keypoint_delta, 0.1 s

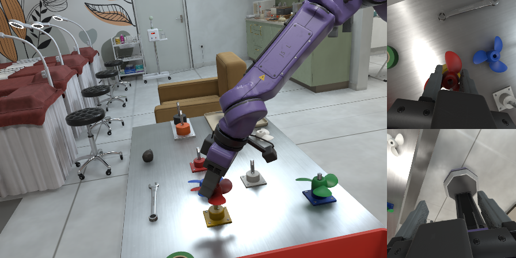R 457 149 1068, 0 100 0, 72 0 69, 94. L -9 390 616, -39 91 17, 39 0 92, 34. Camera 1337, -4 37 93, 99 12 0

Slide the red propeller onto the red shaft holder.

R501500500499499500499500500 L500486500497501494502501505
